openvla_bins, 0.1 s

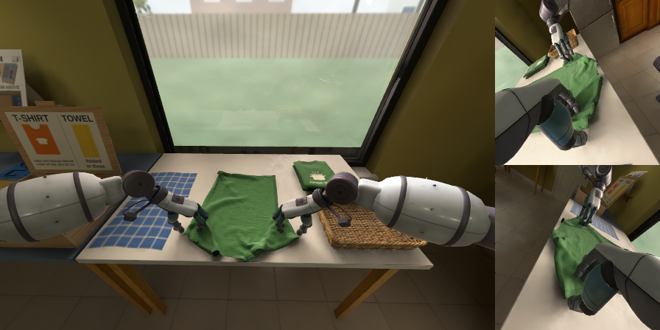R 163 243 624, -1 82 57, -97 -15 21, 45, tips 21 25 153, 30 91 155, 6 91 154. L -220 239 632, 0 82 57, -99 10 -14, 45, tips 21 -25 153, 29 -90 155, 6 -91 154. Base. Head 0 35. Camera 581, 0 -82 -57

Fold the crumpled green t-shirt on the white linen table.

128 128 128 128 128 128 97 128 128 128 128 128 128 128 128 128 128 129 128 128 128 128 97 128 128 128 128 128 128 128 128 128 128 128 128 128 128
